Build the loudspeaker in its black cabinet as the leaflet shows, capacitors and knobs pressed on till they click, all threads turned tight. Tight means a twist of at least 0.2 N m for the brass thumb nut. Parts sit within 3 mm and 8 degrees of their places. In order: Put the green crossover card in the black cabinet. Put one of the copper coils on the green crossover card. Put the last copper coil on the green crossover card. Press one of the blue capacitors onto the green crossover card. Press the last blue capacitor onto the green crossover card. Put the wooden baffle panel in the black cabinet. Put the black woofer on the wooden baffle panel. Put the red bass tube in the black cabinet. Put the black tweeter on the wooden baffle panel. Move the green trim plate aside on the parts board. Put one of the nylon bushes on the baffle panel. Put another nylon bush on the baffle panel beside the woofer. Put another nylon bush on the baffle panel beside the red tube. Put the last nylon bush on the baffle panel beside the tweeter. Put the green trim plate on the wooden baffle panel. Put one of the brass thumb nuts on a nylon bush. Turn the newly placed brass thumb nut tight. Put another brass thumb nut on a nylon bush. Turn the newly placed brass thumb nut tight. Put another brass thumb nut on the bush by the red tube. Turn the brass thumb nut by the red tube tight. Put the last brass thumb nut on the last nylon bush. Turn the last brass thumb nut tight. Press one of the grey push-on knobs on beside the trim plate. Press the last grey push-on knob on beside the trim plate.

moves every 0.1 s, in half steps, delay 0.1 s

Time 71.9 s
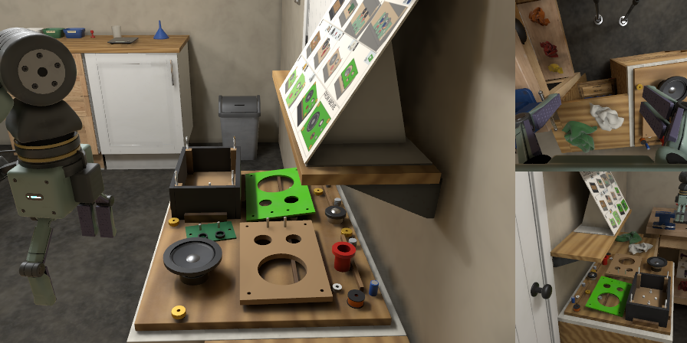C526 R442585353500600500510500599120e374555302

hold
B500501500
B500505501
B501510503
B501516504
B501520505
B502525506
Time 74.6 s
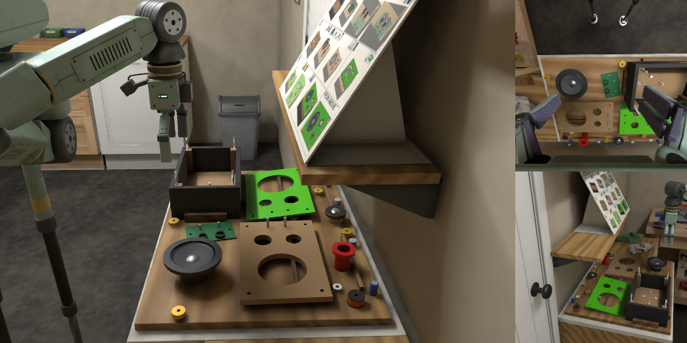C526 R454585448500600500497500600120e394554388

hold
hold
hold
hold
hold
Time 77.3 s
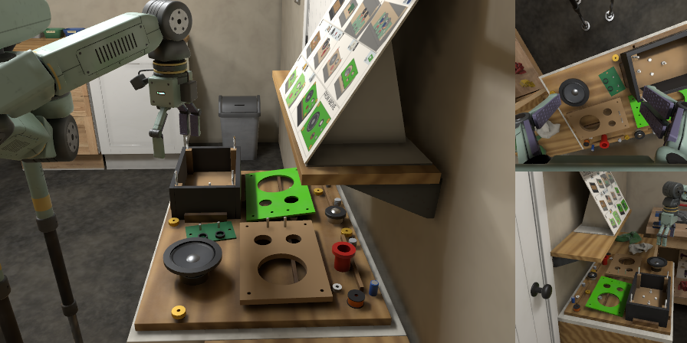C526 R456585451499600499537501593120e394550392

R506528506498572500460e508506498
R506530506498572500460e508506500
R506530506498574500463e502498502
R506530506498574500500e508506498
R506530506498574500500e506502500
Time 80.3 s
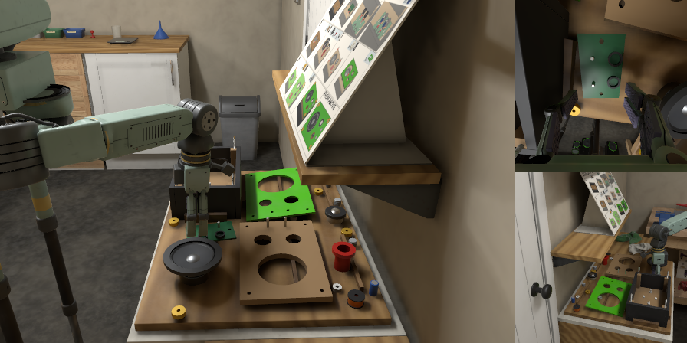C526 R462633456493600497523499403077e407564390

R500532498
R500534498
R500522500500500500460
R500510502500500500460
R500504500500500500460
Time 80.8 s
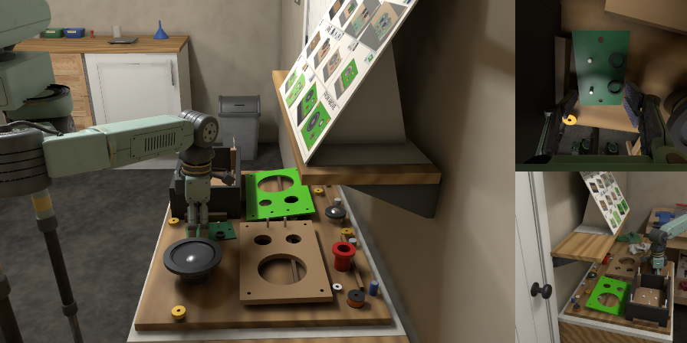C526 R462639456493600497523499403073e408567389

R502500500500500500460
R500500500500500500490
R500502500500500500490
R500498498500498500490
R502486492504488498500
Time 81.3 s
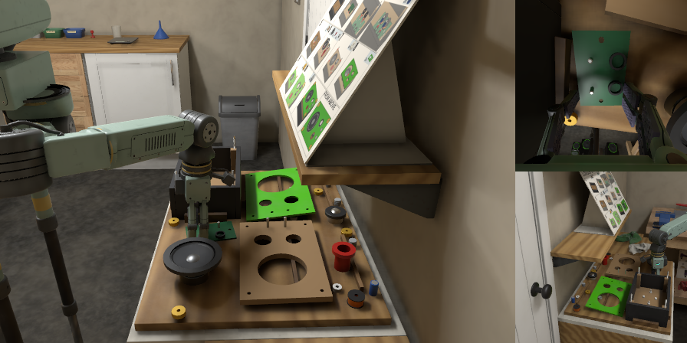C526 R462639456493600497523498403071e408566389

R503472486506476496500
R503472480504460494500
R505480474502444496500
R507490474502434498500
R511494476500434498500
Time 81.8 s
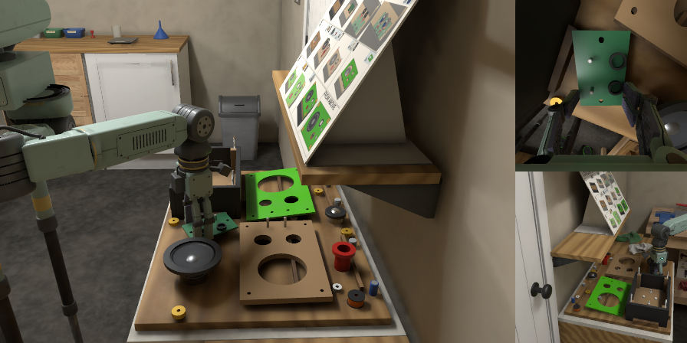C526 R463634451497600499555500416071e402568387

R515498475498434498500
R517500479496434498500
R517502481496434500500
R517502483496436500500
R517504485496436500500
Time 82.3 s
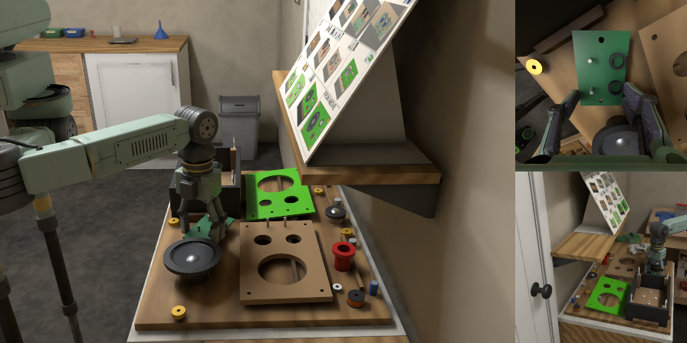C526 R467634445500600496593499463071e401572386

R518504489496440500500
R514510491496454500500
R508516496496472500500
R504512498498486500500
hold
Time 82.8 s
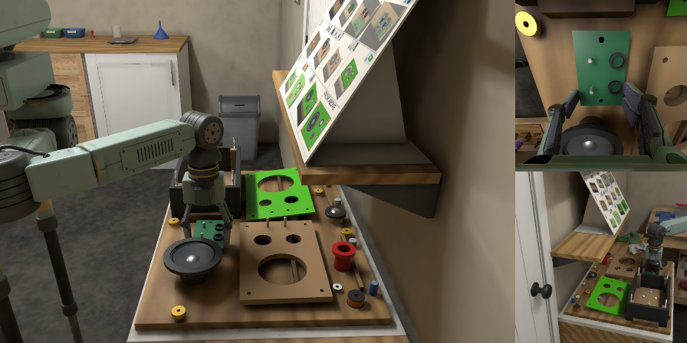C526 R470636443501600493600499503071e403575386

hold
R500500500500500500500
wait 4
R500508502
R500516502500500498500
R498516502
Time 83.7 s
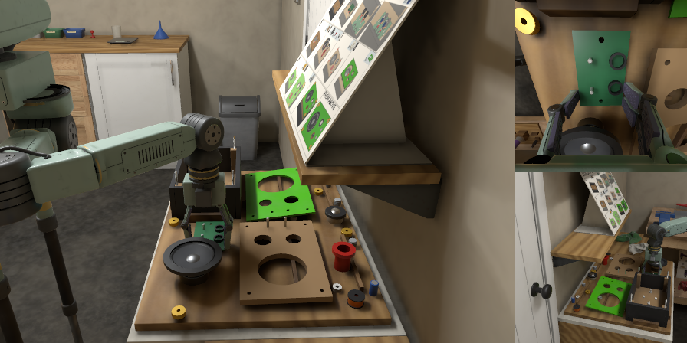C526 R470637443502600493600499504071e403575386

R498508500500500498510
R500502500500500500508
hold
hold
R500498502498500500500
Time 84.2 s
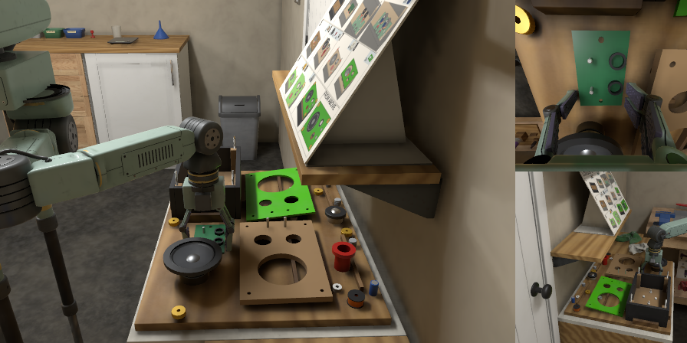C526 R470639443502600493600498504079e403576386

R500478510494500498500
R499460522490500498500
R497460534486500497500e539464520
R498476538484498497503e547470524
R499492524488498498500
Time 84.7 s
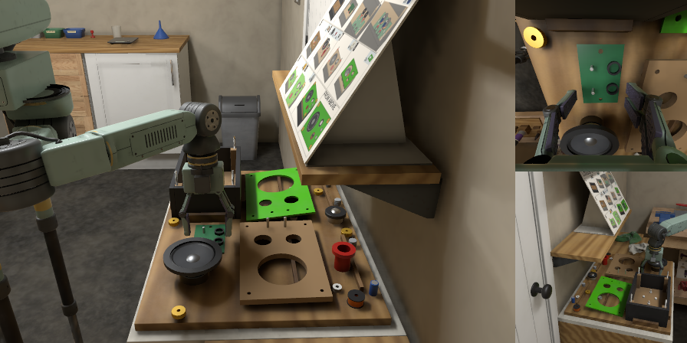C526 R470632449504599485600496504079e408571388

R500502508
R500506500
R500504500
hold
hold
hold
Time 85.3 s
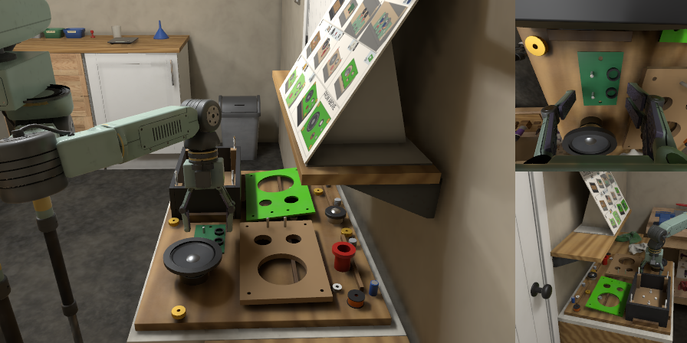C526 R470632451505598481600496505082e412568391

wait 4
R500518500
R500532500
R500532502
R500522500500500500460
R498512500500500500460
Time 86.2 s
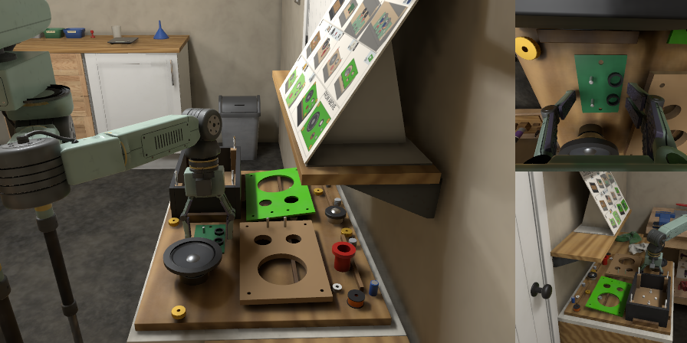C526 R470638451504598481600496505082e413571390

R500504500500500500460
R500500500500500500460
R500500500500500500460
R500500500500500500490
R500494500502502500490
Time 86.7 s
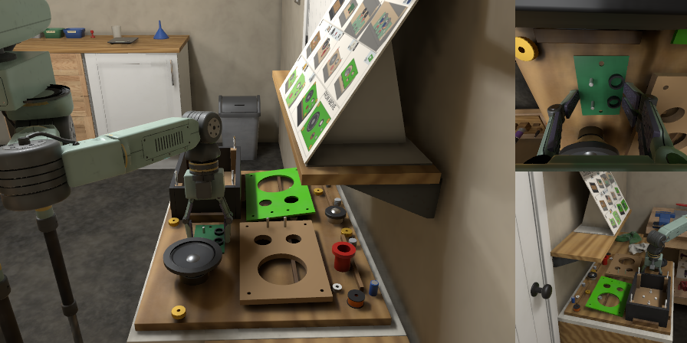C526 R470639451504598481600497505072e413571390

R500472502504510498490
R498444502506522496500
R496424504510544496500
R496414508512562494500
R497420518514572493500
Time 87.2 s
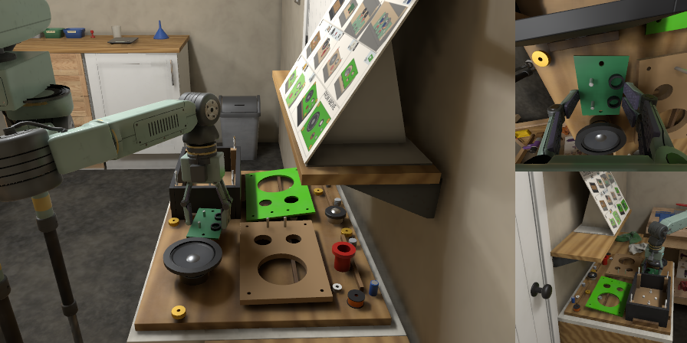C526 R469624452504599487597493475071e409565391

R495432526512572496500
R495444534510574496500
R496456542510572496500
R496466548510574498500e519478515
R496472548508574498500e527494513
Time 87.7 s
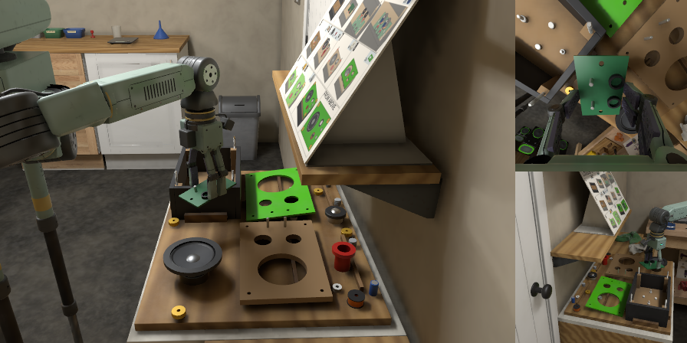C526 R468611460502600494565494424071e409555394

R496480550508572500500e527490517
R498484552508572500500e531498515
R498486552508574500500e539512514
R498492552508574502500e537512513
R498498552508576502500e537512515
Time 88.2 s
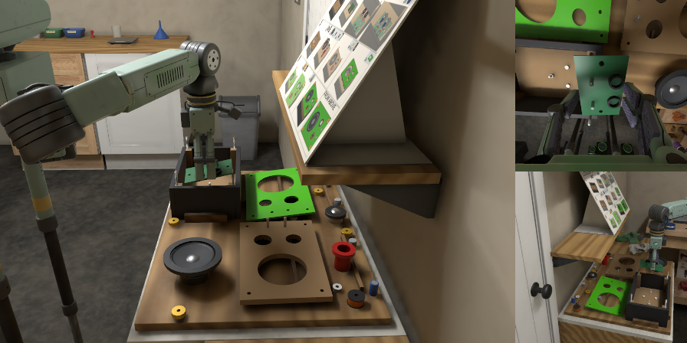C526 R467606474500600500503500400071e417555398

R496502552508574504500e533508515
R494508550508574504500e523498515
R492514546508574506500e525508513
R492522542508572508500e520508511
R494532540508572508500e522514509
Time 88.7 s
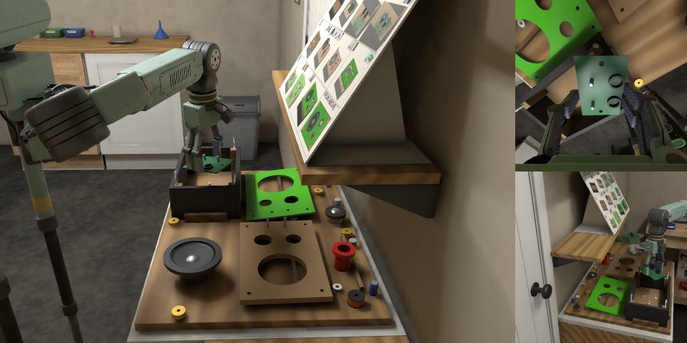C526 R466608487499600507440505420071e425556402

R496542538506574510500e526522509
R497550536506572512500e520518505
R499560530508572512500e510510504
R499564520508566512500e500506498
R496560512506550510500e500512494
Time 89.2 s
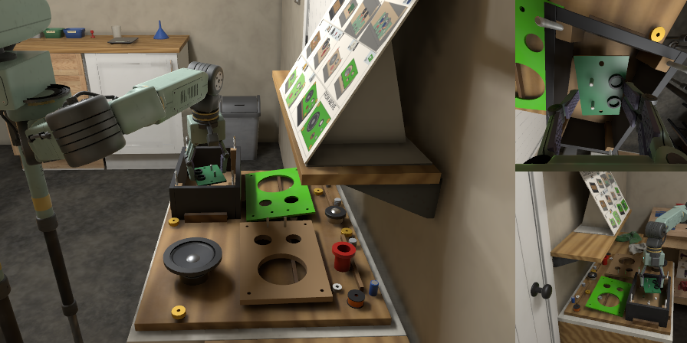C526 R465621496496599515403500474071e431559404

R498550506504534506500
R500528502502516502500
R500510500
hold
hold
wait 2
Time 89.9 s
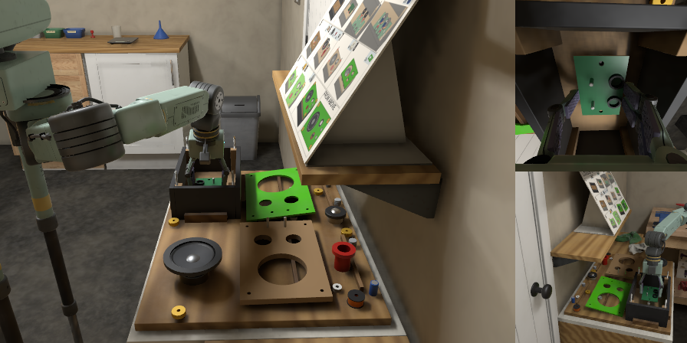C526 R465630498496598519400497495071e431562404

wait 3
R500502500502500500500
R502506500502502500500
R502508500502502500500
R502506500
R500504500
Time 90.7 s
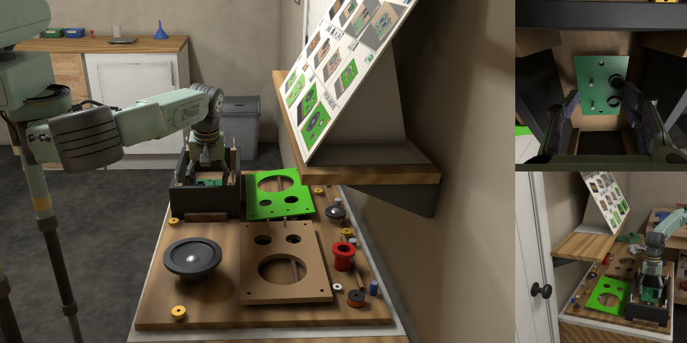C526 R465631498496598520400497496071e431563403

R500504500
R500506500
R500506500
hold
hold
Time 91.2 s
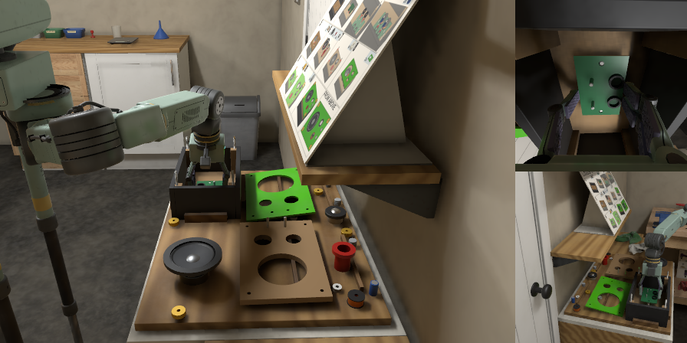C526 R465632497496598520400497496071e431563403

hold
R500506500
R500510500
R500510500
R500506500500500500510
R500502500500500500508
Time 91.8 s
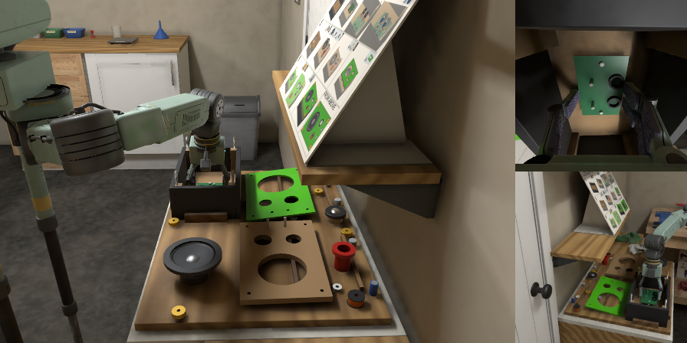C526 R465634498496598520400497496072e431564403

hold
hold
R500496500
R500474502498496496500
R504448508498490488500
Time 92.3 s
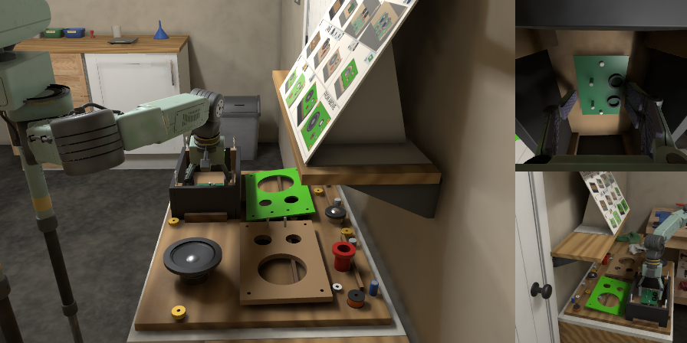C526 R465633498496598520400497496080e431564403

R515424517495480480500
R527414527493472474463
R547422536489466472500e535484537
R568440541487462470500e556508546
R584464545485460471500e560510554
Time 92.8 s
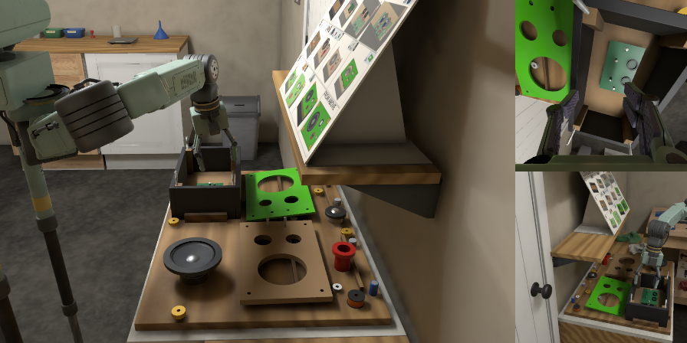C526 R472614504513598514405516472070e433555409

R594480548483460469500e564520558
R594496550481460469500e563520564
R594508550479460469500
R592520550477460467500
R590528550475460467500
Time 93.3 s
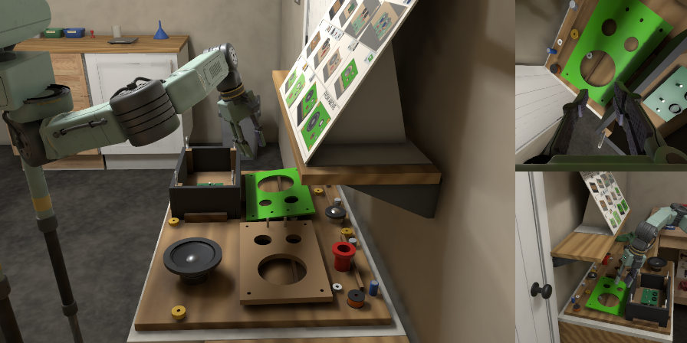C526 R499612518537593506432531434043e451558428

R588532551473462469500
R590534550469462469500
R590534550467462473500
R592534548465462475500
R590534544465466481500
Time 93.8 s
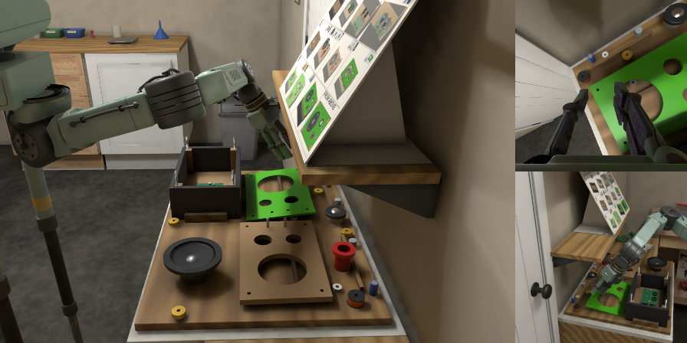C526 R520619530556583498463523410043e459558443

R586536543465468485500
R571536535470474489500
R549534524480482491500
R526524511490490494500
R508516504
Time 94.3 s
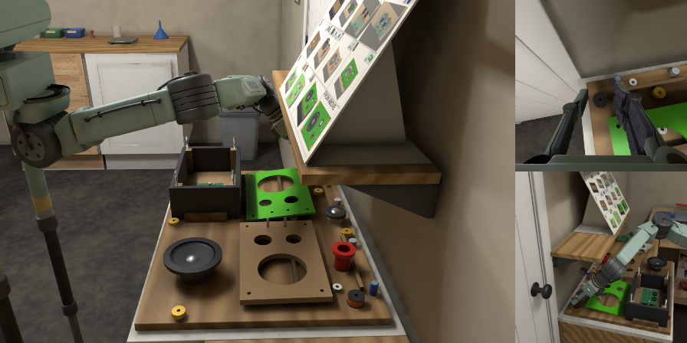C526 R538627539565575491486501401043e465563461

R502508500
hold
hold
hold
R500522498500500512500
R500540498503500524500
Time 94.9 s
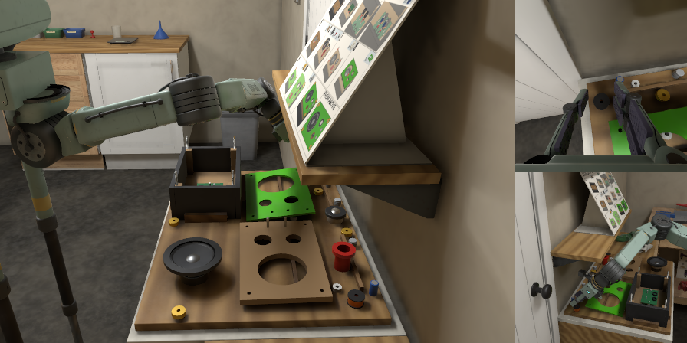C526 R538629539566575492487501401043e465564462

R502540500503500522500
R502528500501500514500
hold
R500504500
hold
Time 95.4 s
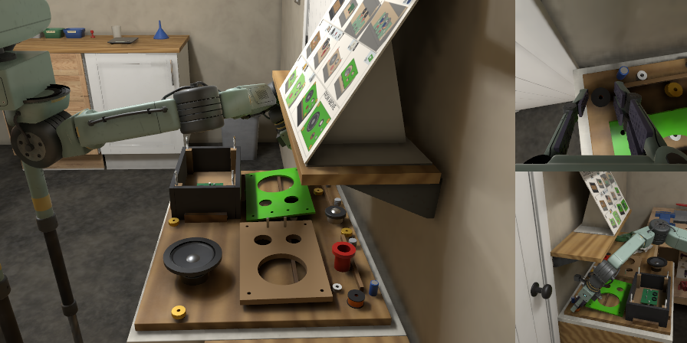C526 R539636539554584493487500401043e467569463

R500500500502500500460
R500500500502500500460
R500500500500500500460
R500500500500500500461
hold
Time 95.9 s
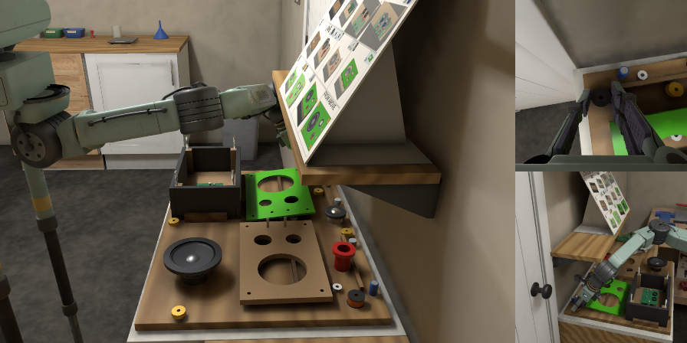C526 R539636539554584493487500401031e467570463

hold
R494490500498500496500
R486472499496502488500
R466452491493506484500
R439442482493512486500
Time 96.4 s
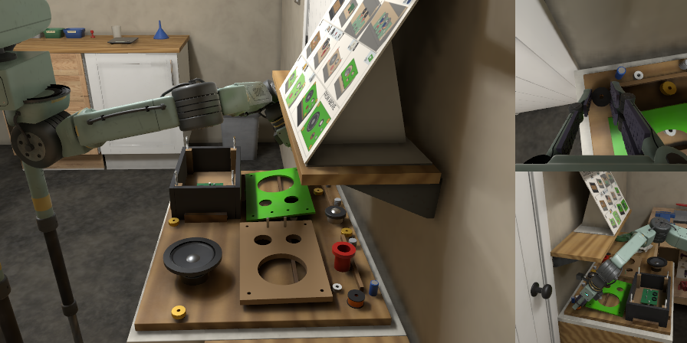C526 R537633538559581491486499401030e466567463

R421440471496516490500e487468472
R410446462498518494500e488482460
R412458451500518498500e492504452
R412464443502518500500e488500446
R418470439504518504500
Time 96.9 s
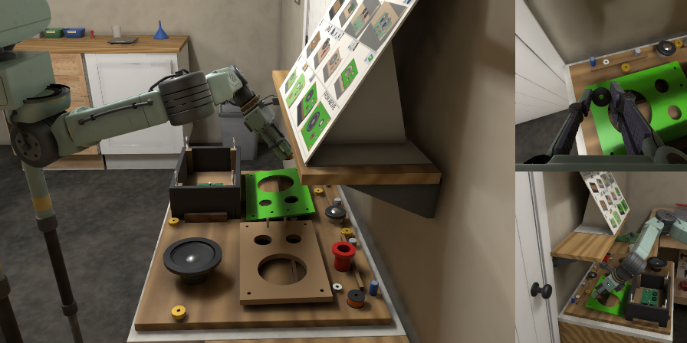C526 R515619529562576482472500404030e462560453

R417472437504520506500
R417474435504520508500
R419474433504520510500
R417476429504520512500
R415480431504520510500
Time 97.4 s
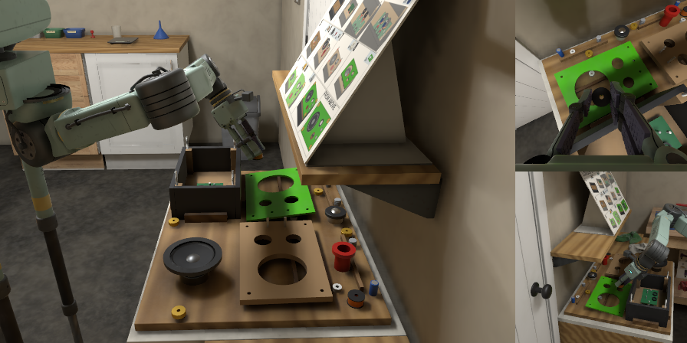C526 R494612512555580476457503410030e456556438

R415494433502520508500e460474450
R417514435500520508500
R426538443498518508500
R436558450500516506500
R453566464500512504500
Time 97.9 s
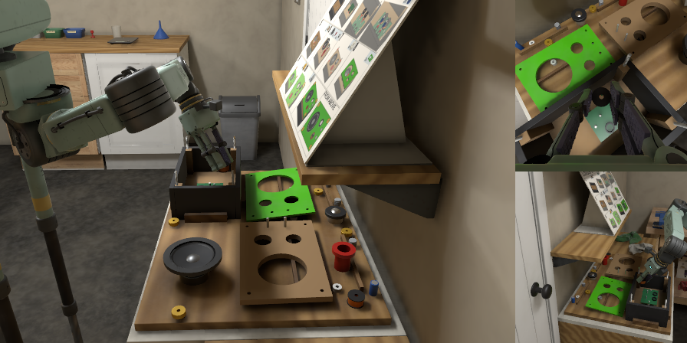C526 R473615496546583469443501418030e448553426

R473556479500508504500
R488536492
R496516498
hold
hold
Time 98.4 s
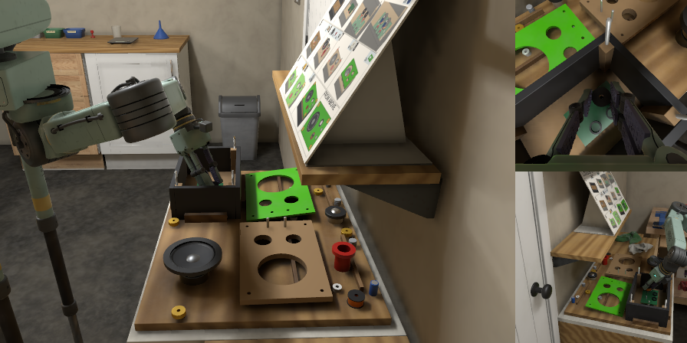C526 R467626492543584467439500421030e448557424

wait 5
R502500500498500498500
R502502500
R502504502
R500506500
R500506500
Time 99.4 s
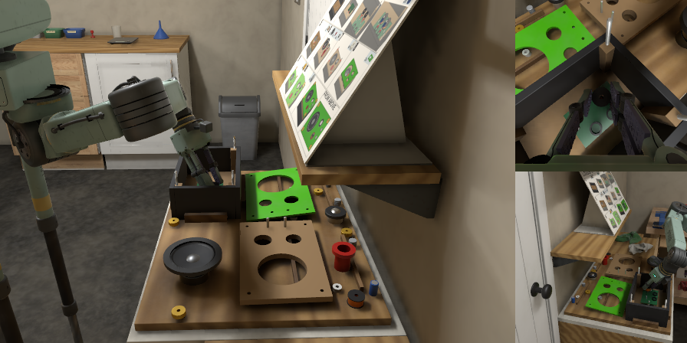C526 R468626492544584466439500421030e448557424

R500504500
R500504502
R500504500
R500504500
hold
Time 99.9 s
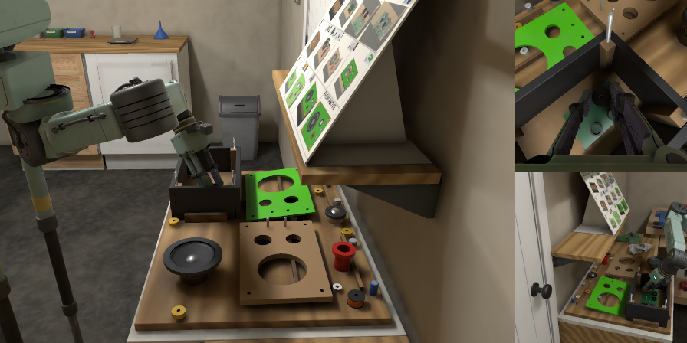C526 R468627492544584466439500421030e449558424

hold
hold
R500510500
R500518500
R500516500
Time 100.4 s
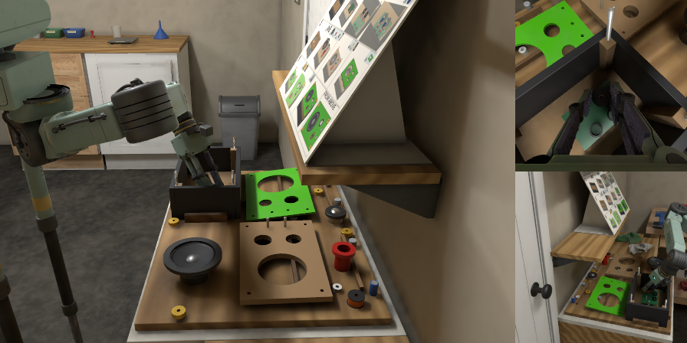C526 R468629492544584466439500421030e449558425

R500508500500500500510
R500502500500500500509
hold
hold
R500496500
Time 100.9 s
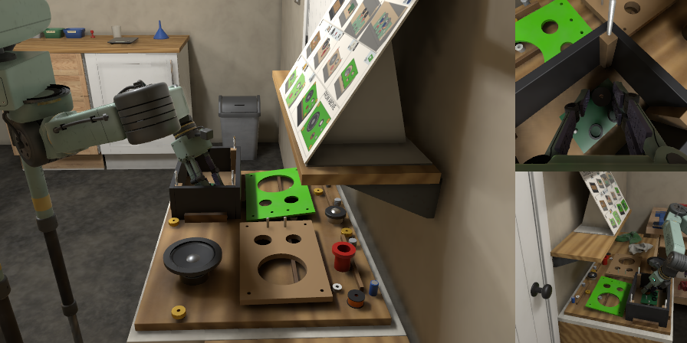C526 R468631492544583466439500421039e450559425

R502472498
R506442492502496502500
R521422477502490504500
R538414458502482504503e437492428
R556428442502476504500
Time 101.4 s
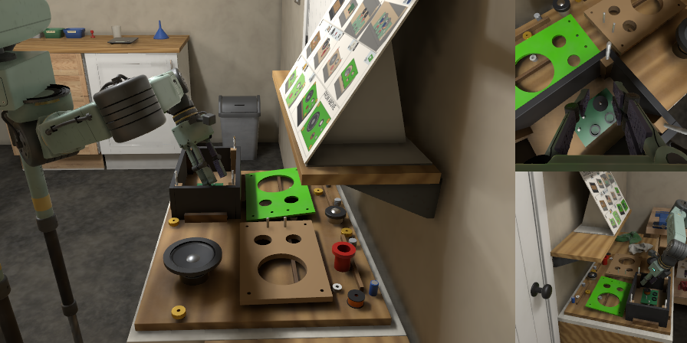C526 R471618489544585469443500418039e444555420

R567446429504472502500
R571470419502470498500
R571488411502470496500
R566502405500470494500
R562510403500470492500
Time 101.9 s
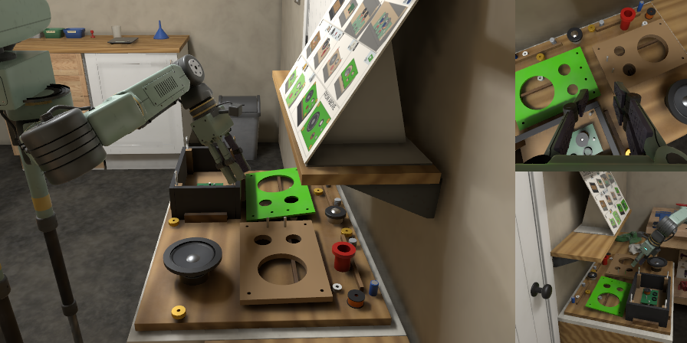C526 R488608469549585484466502406042e424563398

R558516406500470490500
R558520404500470488500
R560524402499470486500
R560524406499472486500
R562522407500472488500
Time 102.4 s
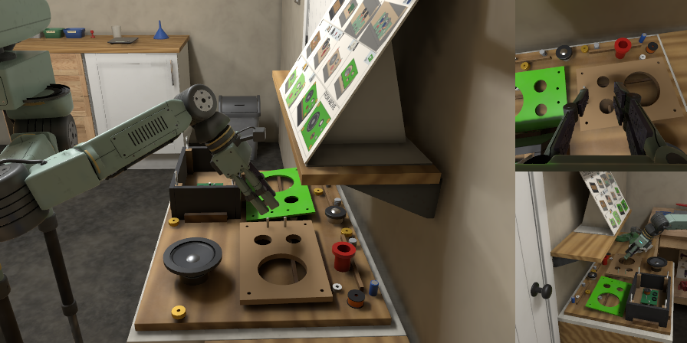C526 R504613444559580499493504400042e404581386

R566522409498474490500
R570520409498474490500
R573520415498474492500
R575520419498476492500
R579524421498476494500
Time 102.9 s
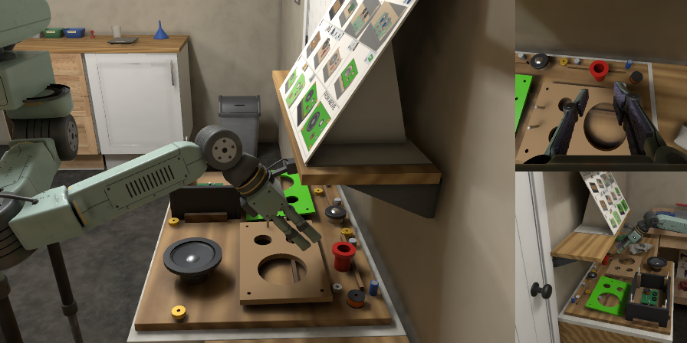C526 R522618420564576513517502402042e399593384

R579528425498476496500
R577532431496478498500
R564536443496482498500
R547536462496488498500
R525526481498494500500
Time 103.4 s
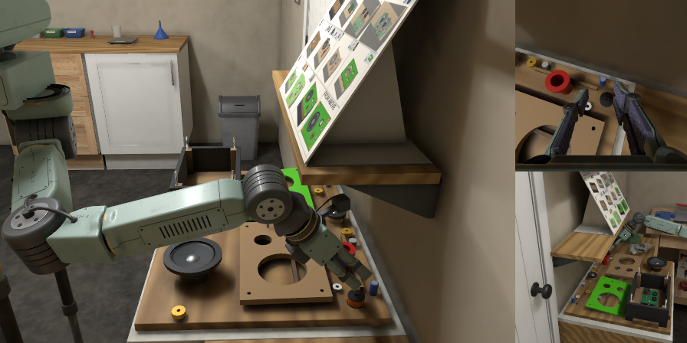C526 R541626401562575524537499407042e415599390

R510512498
R502504502
R500504502
hold
hold
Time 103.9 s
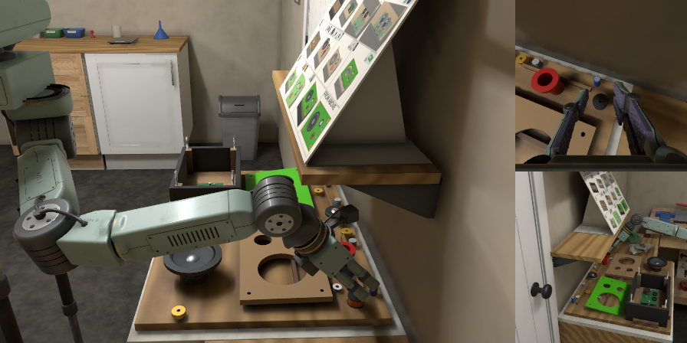C526 R543628400562575524538499407042e416600390

hold
R500516502494500512500
R500532502491500522500
R502534502493500520500
R500528500496500512500
R500516498498500506500
